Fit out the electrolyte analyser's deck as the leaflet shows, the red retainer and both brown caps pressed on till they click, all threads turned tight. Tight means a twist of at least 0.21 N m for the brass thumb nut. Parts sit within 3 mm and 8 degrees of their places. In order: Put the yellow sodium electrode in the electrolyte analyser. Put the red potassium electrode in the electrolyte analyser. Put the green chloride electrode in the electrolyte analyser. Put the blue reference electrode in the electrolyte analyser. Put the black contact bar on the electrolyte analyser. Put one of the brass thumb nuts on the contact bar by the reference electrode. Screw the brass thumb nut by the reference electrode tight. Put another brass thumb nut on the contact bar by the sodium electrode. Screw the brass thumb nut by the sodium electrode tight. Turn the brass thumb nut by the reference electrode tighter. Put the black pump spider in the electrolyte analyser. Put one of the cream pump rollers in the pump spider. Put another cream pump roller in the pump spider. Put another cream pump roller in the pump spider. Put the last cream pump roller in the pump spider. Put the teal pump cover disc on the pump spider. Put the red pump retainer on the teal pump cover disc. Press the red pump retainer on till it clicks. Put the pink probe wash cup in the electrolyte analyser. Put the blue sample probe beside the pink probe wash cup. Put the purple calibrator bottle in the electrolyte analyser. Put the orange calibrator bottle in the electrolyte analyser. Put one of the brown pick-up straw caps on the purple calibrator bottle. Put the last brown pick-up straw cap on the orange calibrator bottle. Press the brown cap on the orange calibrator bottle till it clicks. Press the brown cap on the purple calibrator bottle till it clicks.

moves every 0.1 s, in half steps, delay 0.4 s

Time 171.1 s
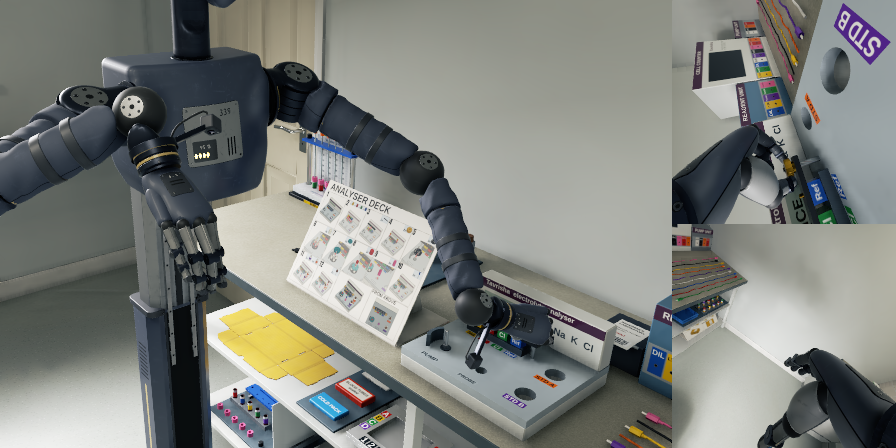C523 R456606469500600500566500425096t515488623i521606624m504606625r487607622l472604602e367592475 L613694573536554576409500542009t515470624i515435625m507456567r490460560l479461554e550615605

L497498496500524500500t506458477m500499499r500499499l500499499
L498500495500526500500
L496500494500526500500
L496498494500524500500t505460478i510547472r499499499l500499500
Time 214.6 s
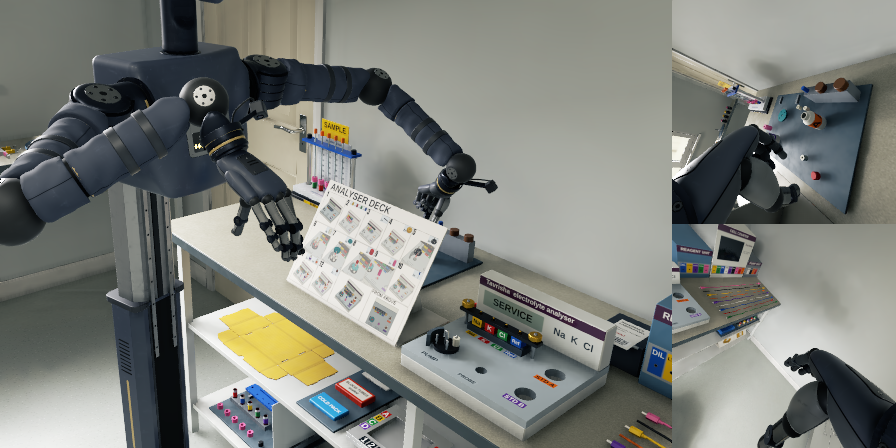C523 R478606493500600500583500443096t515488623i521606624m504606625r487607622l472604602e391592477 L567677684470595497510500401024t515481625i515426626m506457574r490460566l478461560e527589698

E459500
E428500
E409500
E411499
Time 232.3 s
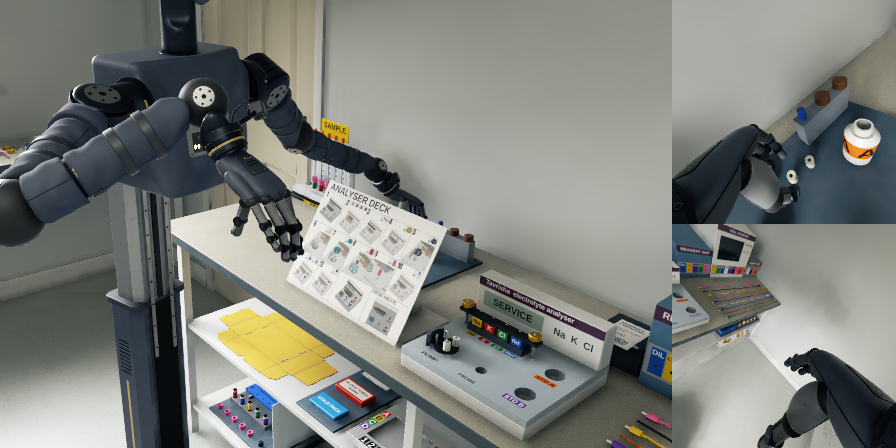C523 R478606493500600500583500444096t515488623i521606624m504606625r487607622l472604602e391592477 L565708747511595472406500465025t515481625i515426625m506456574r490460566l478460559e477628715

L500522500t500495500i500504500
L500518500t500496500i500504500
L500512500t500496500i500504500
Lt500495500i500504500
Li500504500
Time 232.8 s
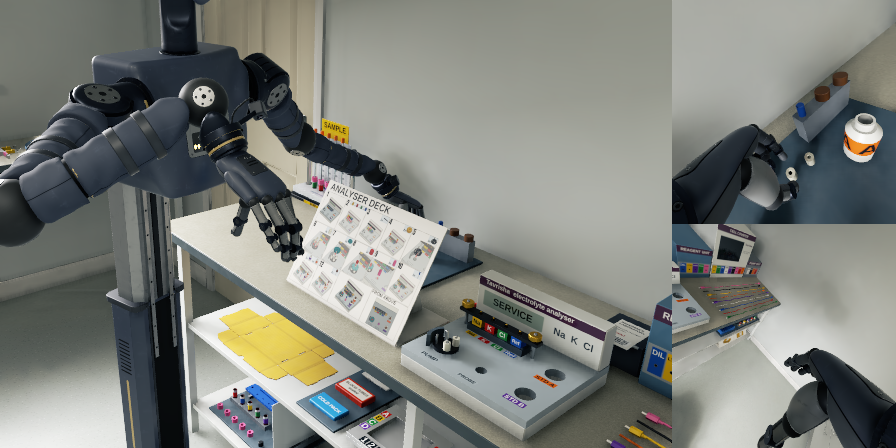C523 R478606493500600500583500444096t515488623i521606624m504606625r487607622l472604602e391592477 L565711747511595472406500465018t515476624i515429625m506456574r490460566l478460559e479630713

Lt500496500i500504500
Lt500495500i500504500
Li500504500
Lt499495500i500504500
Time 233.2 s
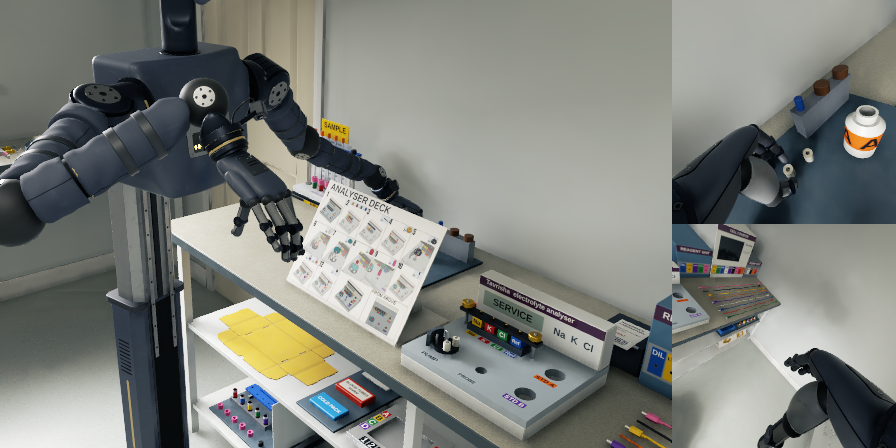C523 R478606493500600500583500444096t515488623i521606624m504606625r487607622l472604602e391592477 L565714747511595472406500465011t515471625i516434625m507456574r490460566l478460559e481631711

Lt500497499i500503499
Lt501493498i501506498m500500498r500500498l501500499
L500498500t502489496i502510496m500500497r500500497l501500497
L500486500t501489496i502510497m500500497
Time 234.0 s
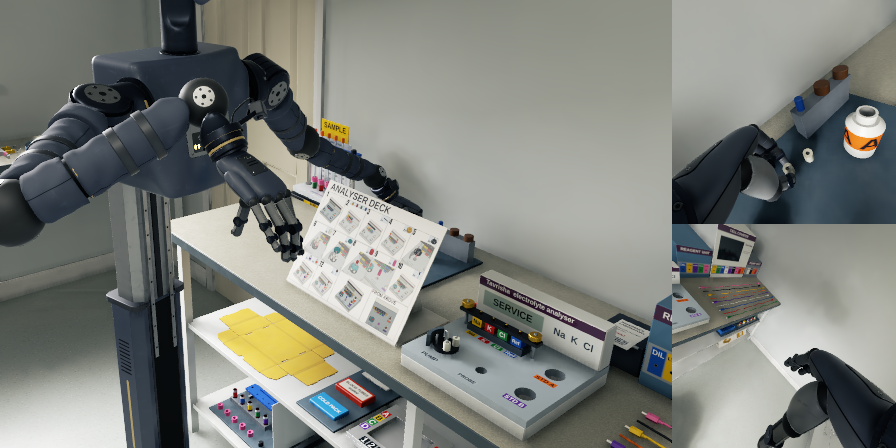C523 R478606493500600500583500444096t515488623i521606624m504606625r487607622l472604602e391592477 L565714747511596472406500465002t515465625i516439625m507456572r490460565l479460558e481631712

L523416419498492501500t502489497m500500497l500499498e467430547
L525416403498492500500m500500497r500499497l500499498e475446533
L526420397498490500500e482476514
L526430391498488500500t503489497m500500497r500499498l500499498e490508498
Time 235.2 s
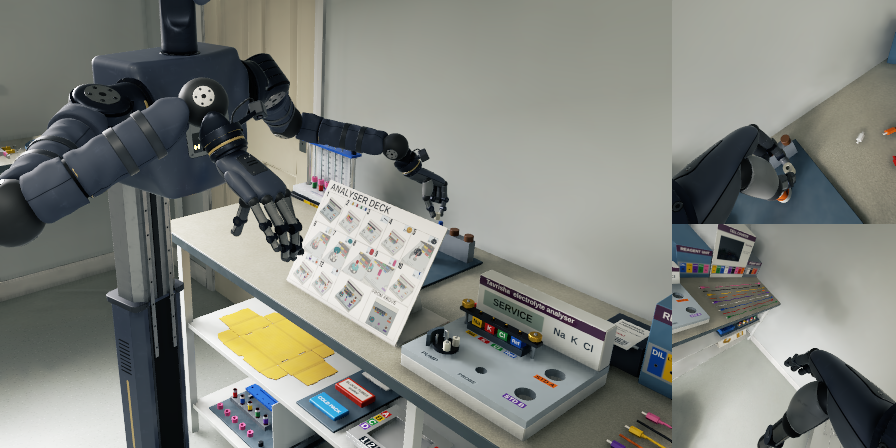C523 R478606493500600500583500443096t515488623i521606624m504606625r487607622l472604602e391592477 L576675700515596475414500449002t516464624i516439626m507456563r490459557l478458551e469621722

L498444380500484500500
L496444379500484500500e598498448
L493444381500484502500e598504430
L489444380500484502500e590522405
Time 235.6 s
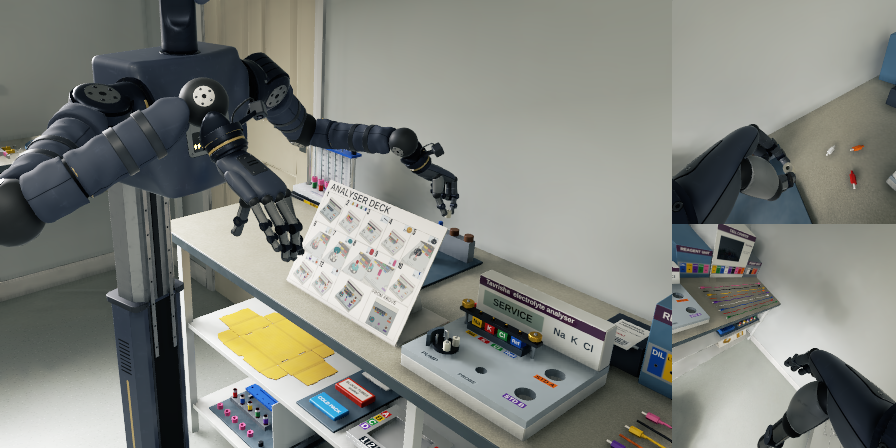C523 R478606493500600500583500444096t515488623i521606624m504606625r487607622l472604602e391592477 L578663674518596477421500439002t516464624i516439626m507455562r490458556l478458551e483624716

L485448381500486502500
L484462399500490500500e564518403
L487478420498492500500e560472449
L490492435498492500500e570424485
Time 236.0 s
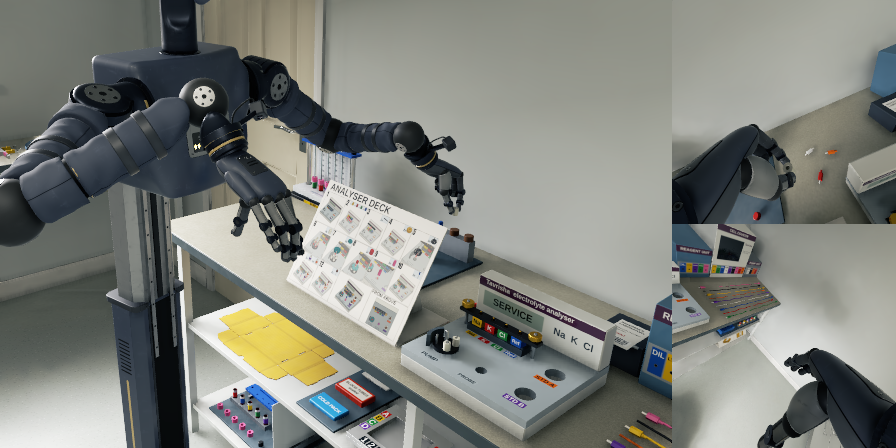C523 R478606493500600500583500443096t515488623i521606624m504606625r487607622l472604602e391592477 L577651649521596480429501430002t516464624i516439626m507455562r490458556l478458551e503625704

L490498444500492500500e571404487
L485530436500492502500e553442464
L481566419500490502500e531496434
L476592409500490502500e511536416
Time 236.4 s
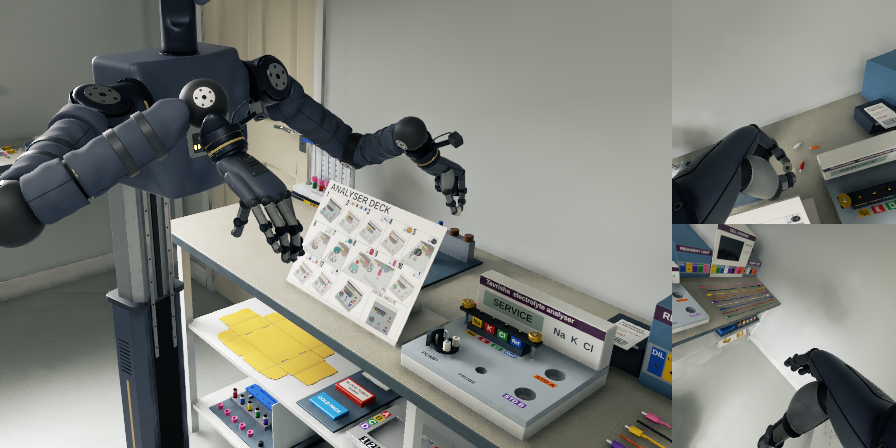C523 R478606492500600500583500444096t515488623i521606624m504606625r487607622l472604602e391592477 L575643629523596482435501424002t516464624i516439626m507455562r490458556l478458551e518627686

L476598409500492502500e497552415
L474600415498492500500e486556416
L473602421498492500500e478554416
L473600427500494500500e473548419
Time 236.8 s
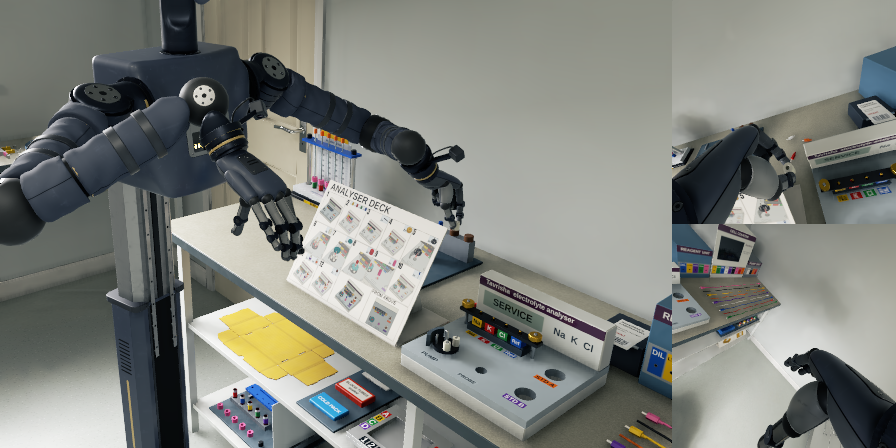C523 R478606493500600500583500444096t515488623i521606624m504606625r487607622l472604602e391592477 L571649613524596484441501419002t516464624i516439626m507455562r490458556l478458551e529616677

L476598432500494500500e472540425
L481586446
L485570463498498500500
L490550481
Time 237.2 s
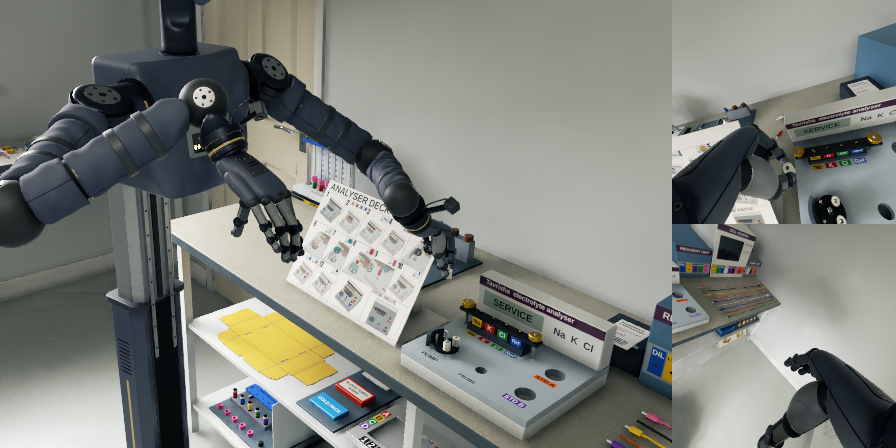C523 R478606493500600500583500444096t515488623i521606624m504606625r487607622l472604602e391592477 L566670594525596485446501416002t516464624i516439626m507455562r490458556l478458551e527627659

L497532495
L500516502500500500500
hold
hold
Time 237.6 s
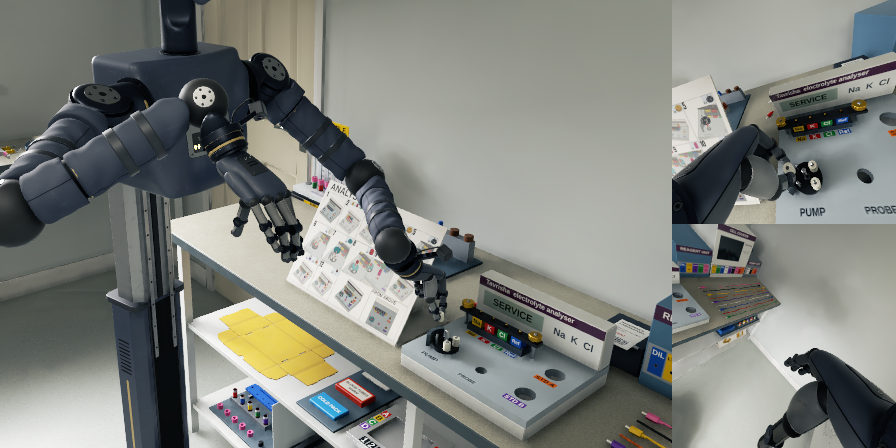C523 R478606492500600500583500444096t515488623i521606624m504606625r487607622l472604602e391592477 L562689582525596486449501414002t516464624i516439626m507455562r490458556l478458551e521634645

Lt503490496r500499499
hold
L500500498502500500500
L499504496504500499500
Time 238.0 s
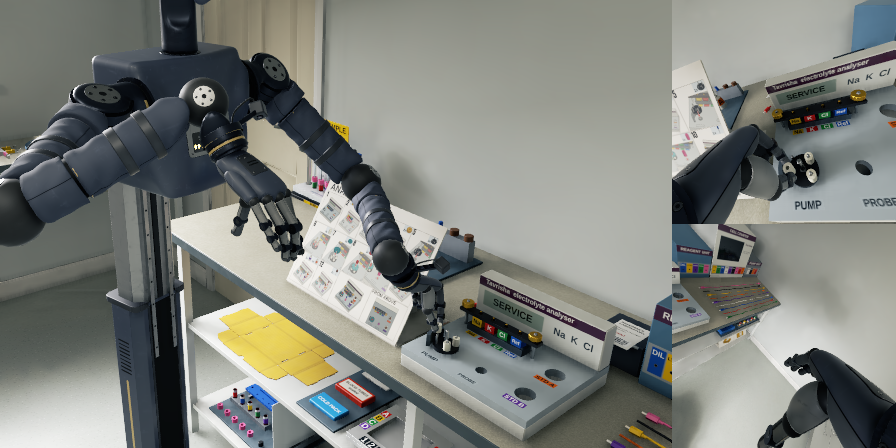C523 R478606493500600500583500444096t515488623i521606624m504606625r487607622l472604602e391592477 L561693582525596486449501414002t516464624i516439626m507455562r490458556l478458551e519636644

L499506496504500499500
L499510498
L500510500
L500512500
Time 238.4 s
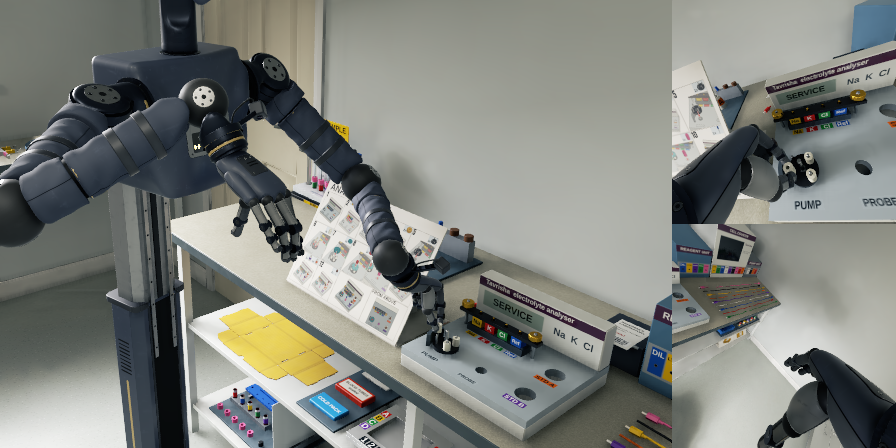C523 R478606493500600500583500444096t515488623i521606624m504606625r487607622l472604602e391592477 L562693582525596486449501414002t517464624i516439626m507455562r490457556l478458551e519636643

L500512500
L500512502
L500512502
L500512500
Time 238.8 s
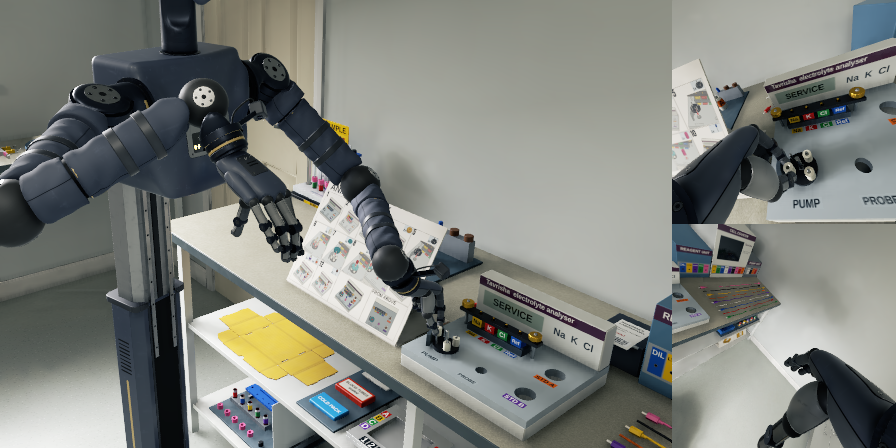C523 R478606493500600500583500444096t515488623i521606624m504606625r487607622l472604602e391592477 L561695581526596488449503414002t517464624i516439626m507455562r490457556l478458551e519636642

L500510498
L500508500
L500508500t501490497i501512496
L500506500
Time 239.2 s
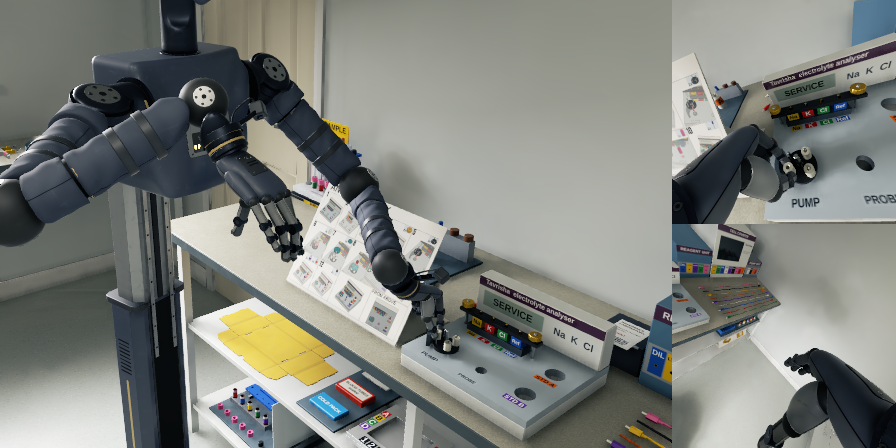C523 R478606493500600500583500444096t515488623i521606624m504606625r487607622l472604602e391592477 L561698581526596488449503414002t517464624i516439626m507455562r490457556l478458551e518637641

hold
hold
hold
hold
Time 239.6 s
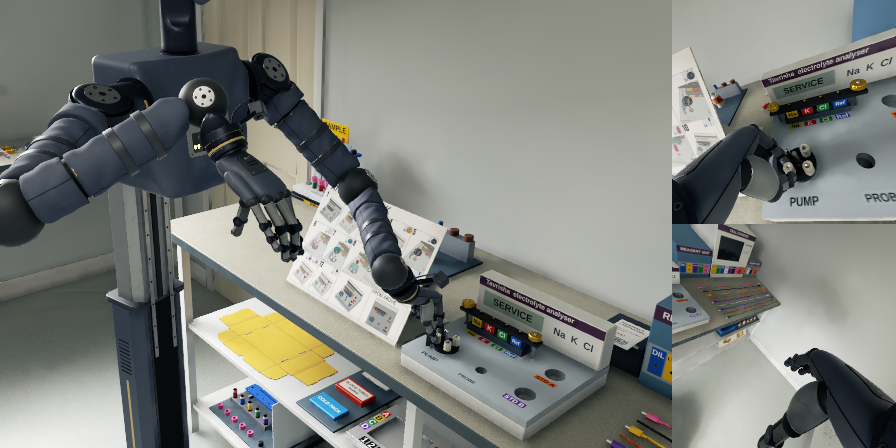C523 R478606493500600500583500444096t515488623i521606624m504606625r487607622l472604602e391592477 L561700581526596488449503414002t517464624i516439625m507455562r490457556l478458551e517638641

hold
L498500500
Lt500490497
hold
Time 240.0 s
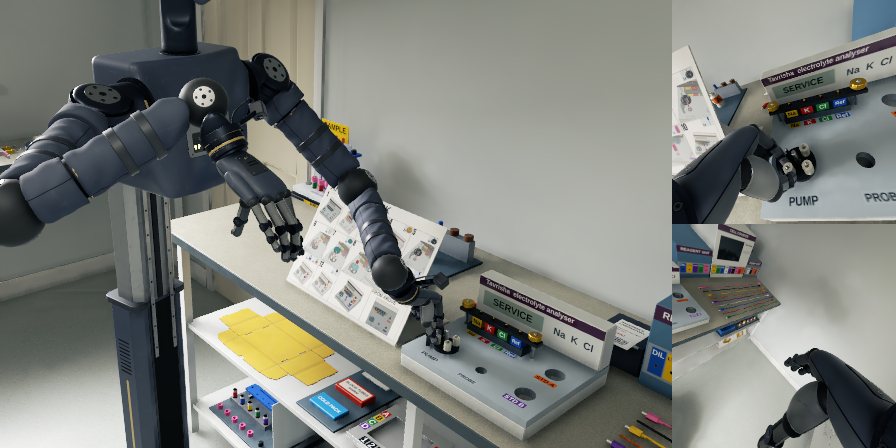C523 R478606493500600500583500444096t515488623i521606624m504606625r487607622l472604602e391592477 L561700581526596488449503414002t517465624i516440625m507455562r490457556l478458551e517638640

hold
L500498500t500493498i501508497
Lt500498499i500502499
Lt501501500i500499500
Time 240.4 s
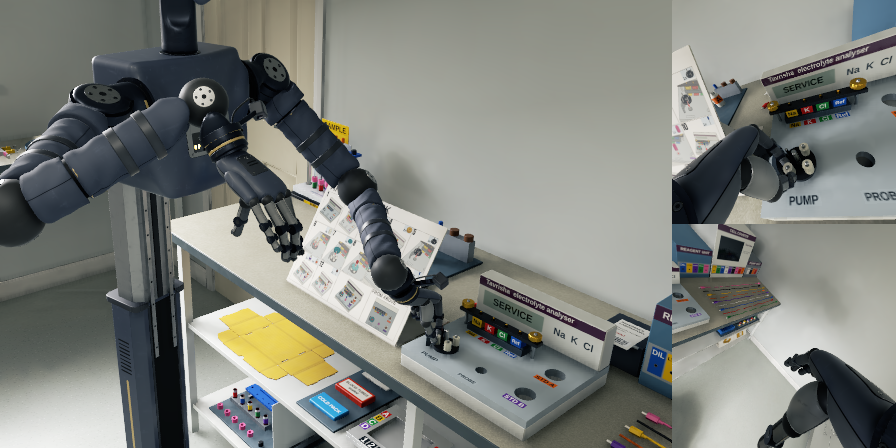C523 R478606493500600500583500444096t515488623i521606624m504606625r487607622l472604602e391592477 L561700581526596488449503414002t517465624i516440625m507455562r490457556l478458551e517638640

L500496500t501502500i500498500
L500486500t501503500i500497500
L501472502t500505500i500496500m500500501r500500501
L508452510t499513500i500488500m500500502r500503503l500500503e521482516
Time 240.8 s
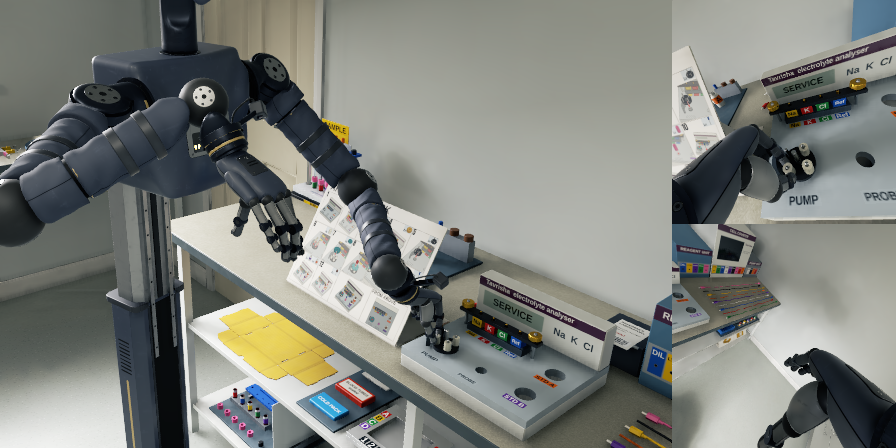C523 R478606493500600500583500444096t515488623i521606624m504606625r487607622l472604602e391592477 L561700581526596488449503414003t516466624i515439625m507455562r490457556l478458551e517638640

L518434519i500490500m500502507r500502506l500501503e529474526
L532418537501498502500t499508500m500501508r500501504l501502506e533466539
L546408555501496504500m500501507r500500503l500501503e535462550
L554404565501496502500m499500505r500500502l500500503e535456556
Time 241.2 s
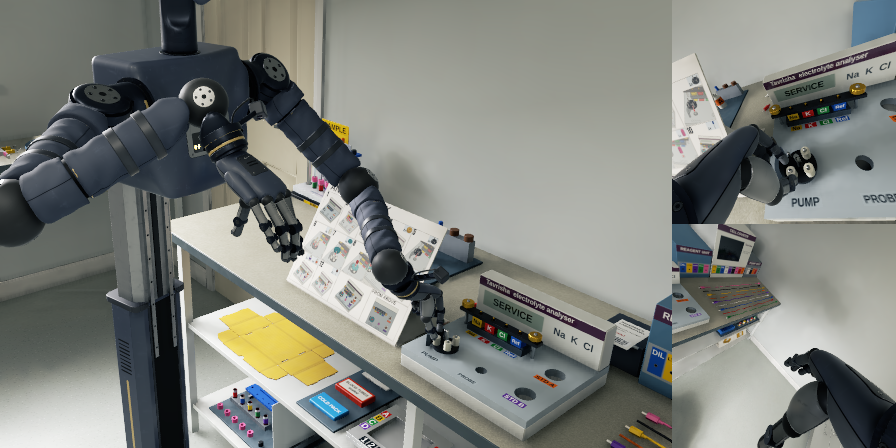C523 R478606493500600500583500444096t515488623i521606624m504606625r487607622l472604602e391592477 L561696581526596488449503414010t517470624i515435625m507455563r490458556l478458551e518637641

L555404570501496502500r500500502l500500502e533454558
L554406573503496503500m500500502r500500502e529452557
L553410575503494505500r500500502e523452555
L553424584501494504500r500500502l501500501e516454558
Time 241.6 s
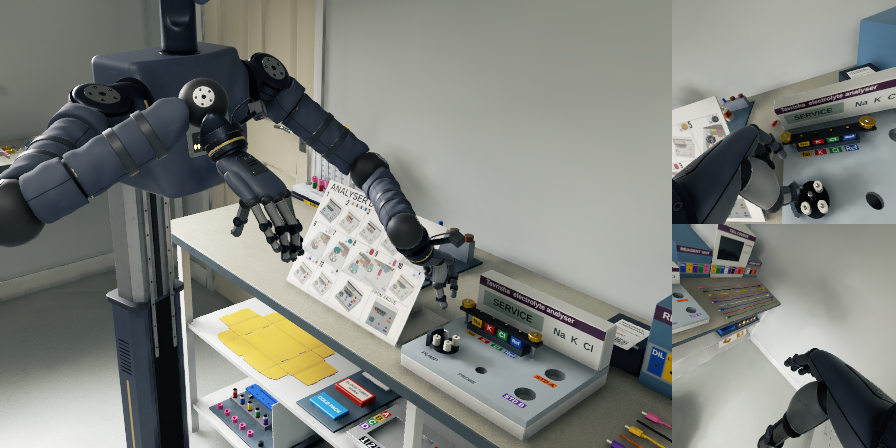C523 R478606493500600500583500444096t515488623i521606624m504606625r487607622l472604602e391592477 L568681588525596489450502413023t516480624i515426625m507457571r490460561l478460556e525630649

L555446592501494504500r500500502e509458564
L556484605503492505500l500501501e499470568
L552518612502492507500l500501501e489482567
L545536617502492507500e483486566
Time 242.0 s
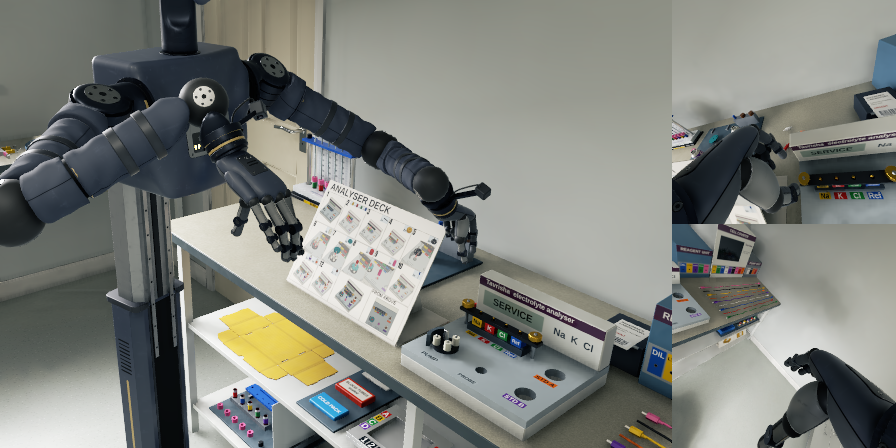C523 R478606493500600500583500444096t515488623i521606624m504606625r487607622l472604602e391592477 L580659606522597491454502411024t516480624i515426625m506457574r490460564l478460558e531620662

L540538619503490505500e482484563
L531538621503490505500e480484561
L523538621502490507500e477482558
L513538621502490507500
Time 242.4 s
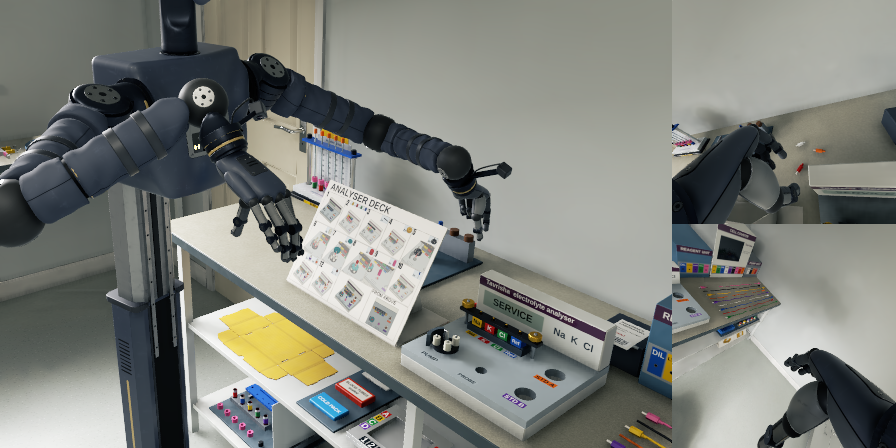C523 R478606493500600500583500444096t515488623i521606624m504606625r487607622l472604602e391592477 L592657629519598493458501409024t516480624i515426625m507457574r490460566l479461560e531614676

L506538623502490507500
L497538625502490507500
L489536625502490507500
L479536623502490507500
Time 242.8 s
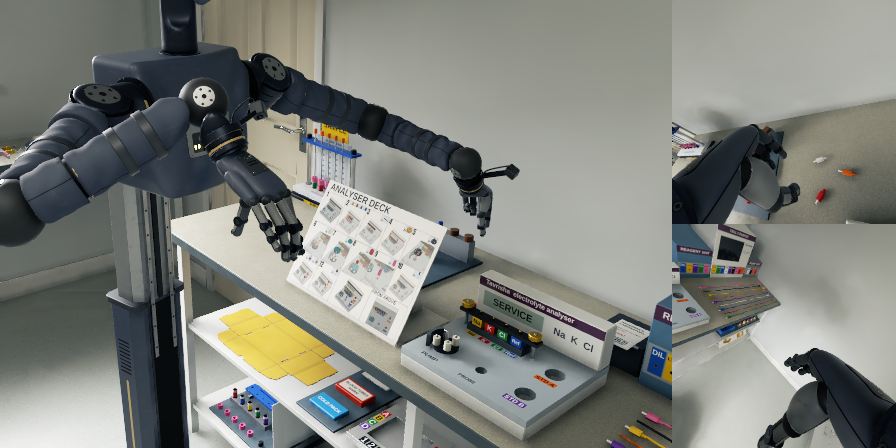C523 R478606493500600500583500444096t515488623i521606624m504606625r487607622l472604602e391592477 L598665655514599496465501406024t516480624i515426625m507457574r490460566l479461560e527610689

L473536621500490506500
L466536619500492506500
L460534618500492506500
L452534616502492507500
